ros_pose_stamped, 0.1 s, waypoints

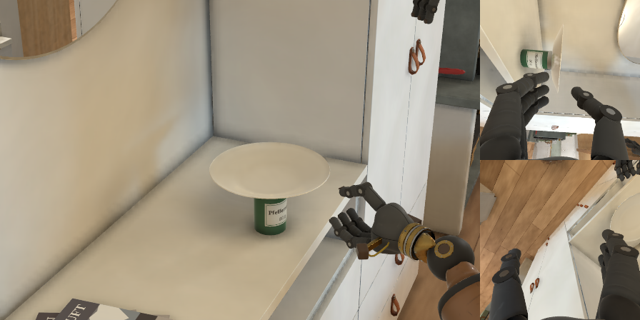R 666 33 1277, 0 0 -100, 0 100 0, 126, tips 0 -75 145, 23 74 147, 0 74 147, -23 74 147. L 509 334 980, 94 34 -1, 1 1 100, 36, tips 0 28 145, 23 -26 146, 0 -26 146, -23 -25 146. Camera -624 941 1732, 84 -30 -46, -34 -94 -2
right_pose: {position: {x: 0.6656, y: 0.0330, z: 1.2774}, orientation: {x: 0.000, y: -1.000, z: 0.000, w: 0.000}}
right_gripper: {position: 0.1261}
right_thumb: {thumb_x: 0.0000, thumb_y: -0.0753, thumb_z: 0.1451}
right_index: {index_x: 0.0230, index_y: 0.0736, index_z: 0.1467}
right_middle: {middle_x: 0.0000, middle_y: 0.0736, middle_z: 0.1467}
right_ring: {ring_x: -0.0230, ring_y: 0.0736, ring_z: 0.1467}
left_pose: {position: {x: 0.5095, y: 0.3338, z: 0.9805}, orientation: {x: 0.407, y: 0.583, z: 0.575, w: 0.405}}
left_gripper: {position: 0.0356}
left_thumb: {thumb_x: 0.0000, thumb_y: 0.0277, thumb_z: 0.1448}
left_index: {index_x: 0.0230, index_y: -0.0260, index_z: 0.1465}
left_middle: {middle_x: 0.0000, middle_y: -0.0256, middle_z: 0.1464}
left_ring: {ring_x: -0.0230, ring_y: -0.0255, ring_z: 0.1462}

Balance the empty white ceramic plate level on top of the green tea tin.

finished: true
